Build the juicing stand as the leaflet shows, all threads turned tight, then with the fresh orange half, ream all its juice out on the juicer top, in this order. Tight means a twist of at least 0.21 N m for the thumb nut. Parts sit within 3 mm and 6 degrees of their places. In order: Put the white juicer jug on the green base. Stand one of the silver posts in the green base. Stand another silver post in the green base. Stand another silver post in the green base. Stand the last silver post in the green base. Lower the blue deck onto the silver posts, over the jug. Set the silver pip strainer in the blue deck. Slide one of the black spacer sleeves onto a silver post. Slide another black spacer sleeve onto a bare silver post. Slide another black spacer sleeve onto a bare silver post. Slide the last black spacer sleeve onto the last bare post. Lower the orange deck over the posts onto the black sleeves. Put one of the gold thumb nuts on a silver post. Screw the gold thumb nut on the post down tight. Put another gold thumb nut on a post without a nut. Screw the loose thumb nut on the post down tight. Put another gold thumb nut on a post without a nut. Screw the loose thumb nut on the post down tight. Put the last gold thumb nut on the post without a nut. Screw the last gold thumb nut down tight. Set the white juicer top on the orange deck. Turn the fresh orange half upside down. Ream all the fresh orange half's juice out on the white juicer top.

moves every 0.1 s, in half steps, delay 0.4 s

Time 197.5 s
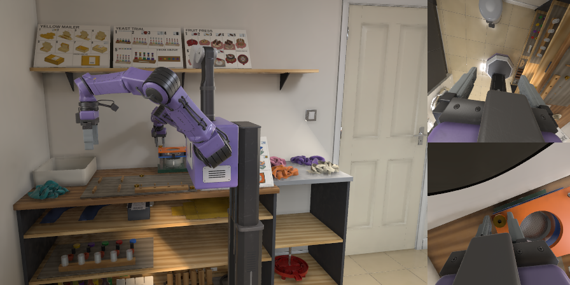C510 R406605797499594534600500502037e428541698 L386558541500600500482500598094e458503498

R498500499500452500500
R501500498500454500500
R499500497500454500500
R499500497500452500500
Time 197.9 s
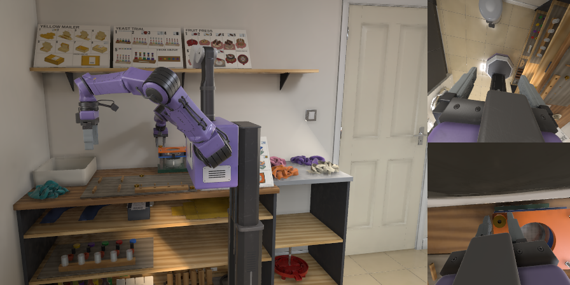C510 R405605797489594533595500532037e431538699 L386558541500600500482500598094e458503498

R498498499500452500500
R498498499500456500500
R501500498500470500500
R501500498500488500484
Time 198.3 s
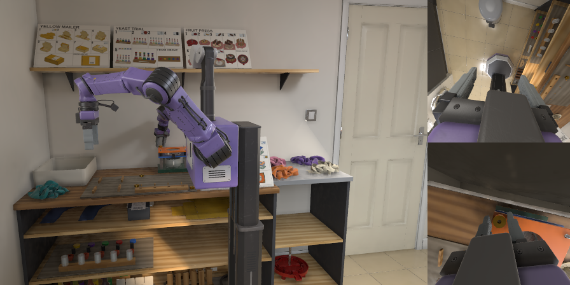C510 R405606797480594528582500558037e434537701 L386558541500600500482500598094e458503498

R500500500500512500500
R500498500500532500500
R502498501500544500500
R502498501500546500500
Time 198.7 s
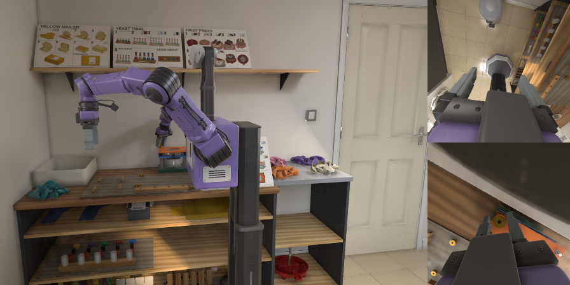C510 R405606797473594522564500577037e439537704 L386558541500600500482500598094e458503498

R502498501500548500500
R502498501500548500500
R502498501500548500500
R502498501500548500500
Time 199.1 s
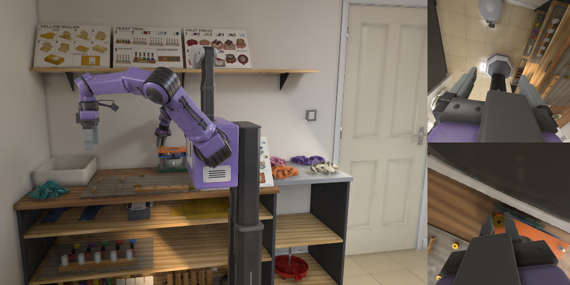C510 R405606797477594525574500568026e437537703 L386558541500600500482500598094e458503498

R502498501500548500500e478518486
R503498499500548500500
R503498499501546498500
R501498498501546498500
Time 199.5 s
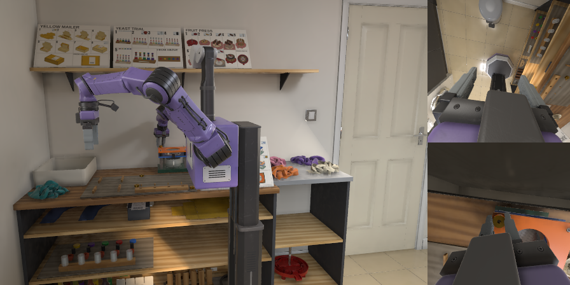C510 R405606797485594531590500543026e432537700 L386558541500600500482500598094e458503498

R503498499500548500500
R503498499502548501500
R503498499502548501500
R503498499502548501500
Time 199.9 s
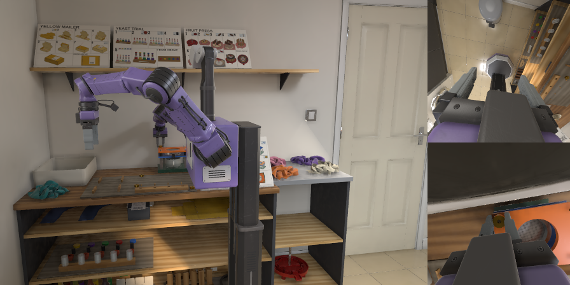C510 R406606797493594533598500519026e429540698 L386558541500600500482500598094e458503498

R503498499500548500500
R503498499500544500500
R502498501500530500500
R502498501502516501500
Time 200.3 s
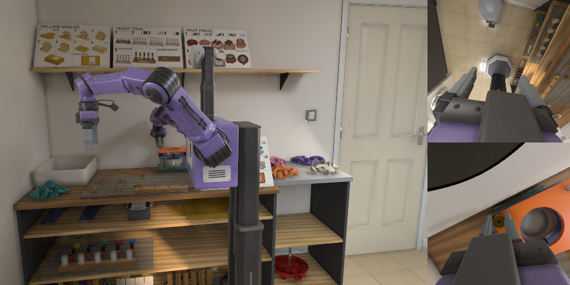C510 R406606797505594534599500486026e428544699 L386558541500600500482500598094e458503498

hold
hold
hold
R498498499500484500511
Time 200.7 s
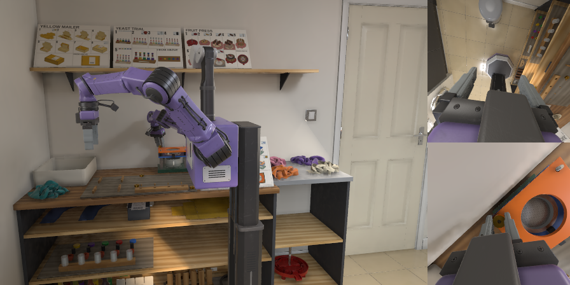C510 R406606797513594531592500461026e431549702 L386558541500600500482500598094e458503498

R498498499500466500500
R498498499500454500500
R498498499500452500500e482476480
R498500499500452500500
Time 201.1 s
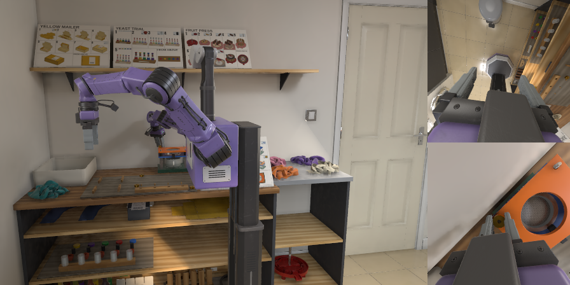C510 R407606797514594531591500459026e432549702 L386558541500600500482500598094e458503498

R499500502500454500500
R497500501500452500500
R498500499500452500500
R498500499500452500500
